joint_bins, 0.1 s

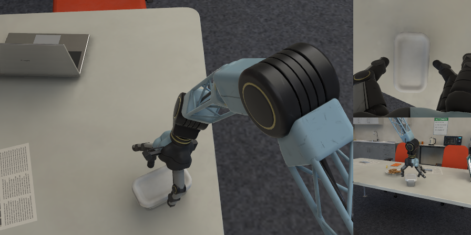R joints 13 51 -4 96 41 38 -29, 770 -102 822, 13 33 -93, 94 -35 0, 115, tips 0 -73 176, 30 123 159, 0 66 178, -30 114 166. Torso joints 525. Camera 272 344 1962, 43 -44 -79, -74 -68 -2

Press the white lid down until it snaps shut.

129 126 129 130 128 127 127 183 128 130 128 128 128 128 128 125 128 128 130 126 128
